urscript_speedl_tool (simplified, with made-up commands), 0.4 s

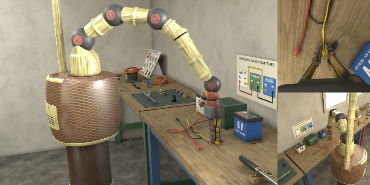R 341 622 1597, 2 100 -3, 83 0 55, 11. Base. Camera 643, -1 22 98, 100 6 0

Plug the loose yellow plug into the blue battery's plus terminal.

speedl(in_tool([-0.001, 0.002, -0.051, -0.06, 0.11, 0.08]), a=5)
rq_move(254)
set_base([0.000, 0.000, 0.000])
